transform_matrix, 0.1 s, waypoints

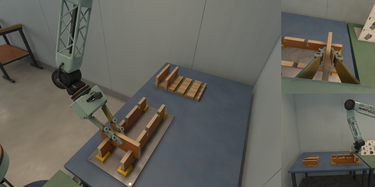R 424 -470 131, -1 -71 -71, -100 1 1, 17. Base. Camera 86 -778 743, 67 40 -63, 50 -86 -1
matrix: -0.004 -1.000 -0.011 0.424 -0.707 0.010 -0.707 -0.470 0.707 0.005 -0.707 0.131; gripper: 0.017
base: 0.000 0.000 0.000

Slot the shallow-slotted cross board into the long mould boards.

matrix: -0.004 -1.000 -0.010 0.424 -0.708 0.010 -0.706 -0.470 0.706 0.004 -0.708 0.107; gripper: 0.009
base: 0.000 0.000 -0.001
